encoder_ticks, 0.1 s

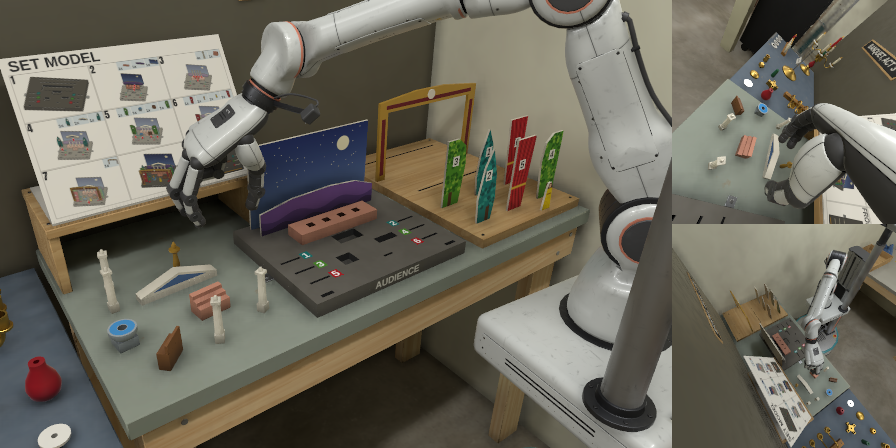R joints -40 21 91 18 47 -81, 521 479 981, 16 -4 -99, 7 100 -3, 76, tips 21 18 176, 34 115 178, 9 115 178, -14 57 94, -31 55 85. Torso joints 456. Base. Camera -344 761 1436, 76 -44 -48, -50 -86 1
1599,2283,3086,2249,2587,1131,76,21,18,176,34,115,178,9,115,178,-14,57,94,-31,55,85,456,0,0,2048

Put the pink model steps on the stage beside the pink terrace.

1582,2353,3055,2336,2635,964,76,21,18,176,34,115,178,9,115,178,-14,58,93,-30,55,85,456,0,0,2048
